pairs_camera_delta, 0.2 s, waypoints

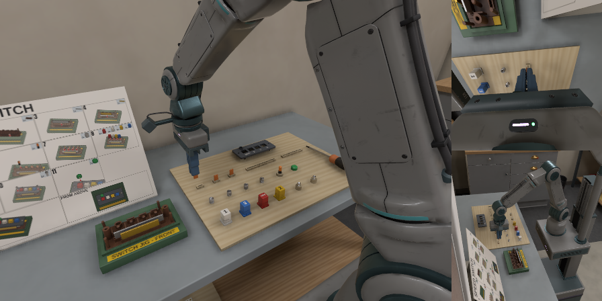R -82 49 619, 4 86 50, -49 -42 77, 2. Camera 1270, -4 -87 -49

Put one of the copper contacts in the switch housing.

position x=-30 y=-1 z=-34 rotation rx=+0.0 ry=+0.0 rz=-0.1 grip=-2
